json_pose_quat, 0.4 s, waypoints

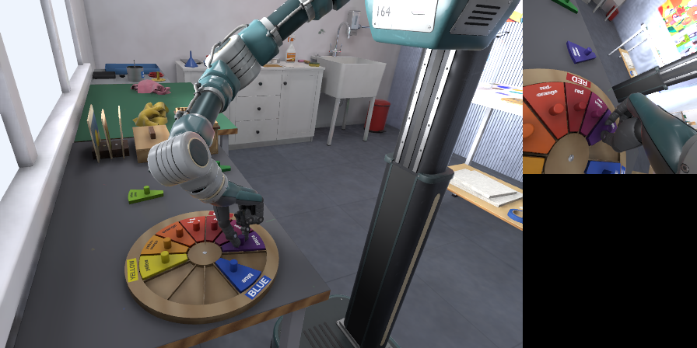R 385 8 34, -12 23 -97, -89 -46 0, 3, tips 15 33 125, 16 58 126, 7 44 67, -10 42 60, -22 40 54. Base. Camera 573 451 425, -40 -79 -46, -90 42 6
{"arm": {"position": [0.385, 0.008, 0.034], "rotation": [0.067, -0.846, 0.516, 0.113], "gripper": 0.003, "thumb": [0.015, 0.033, 0.125], "index": [0.016, 0.058, 0.126], "middle": [0.007, 0.044, 0.067], "ring": [-0.010, 0.042, 0.060], "little": [-0.022, 0.040, 0.054]}, "base": [0.000, 0.000, 0.000]}

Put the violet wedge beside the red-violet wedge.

{"arm": {"position": [0.385, 0.008, 0.033], "rotation": [0.068, -0.846, 0.517, 0.112], "gripper": 0.002, "middle": [0.007, 0.045, 0.067], "ring": [-0.010, 0.042, 0.059], "little": [-0.022, 0.041, 0.053]}}
